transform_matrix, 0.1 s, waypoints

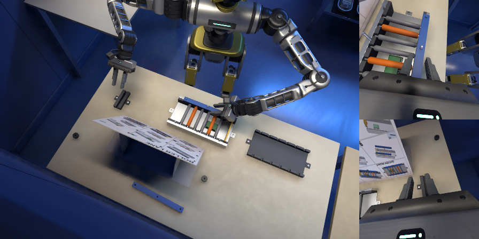R 403 -403 1002, 70 -13 -70, -18 -98 0, 30. L 386 47 904, -14 -70 -70, -98 20 0, 32. Base. Camera 927 -18 1979, -39 -7 -92, -21 98 1
right matrix: 0.693 -0.176 0.699 0.403 -0.123 -0.984 -0.126 -0.403 0.710 0.001 -0.704 1.002; gripper: 0.030
left matrix: -0.143 -0.979 -0.144 0.386 -0.689 0.203 -0.695 0.047 0.710 0.000 -0.704 0.904; gripper: 0.032
base: 0.000 0.000 0.000

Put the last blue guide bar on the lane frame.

right matrix: 0.693 -0.176 0.699 0.403 -0.123 -0.984 -0.126 -0.403 0.710 0.001 -0.704 1.001
left matrix: -0.137 -0.981 -0.141 0.388 -0.695 0.196 -0.691 0.051 0.706 0.004 -0.709 0.924; gripper: 0.031
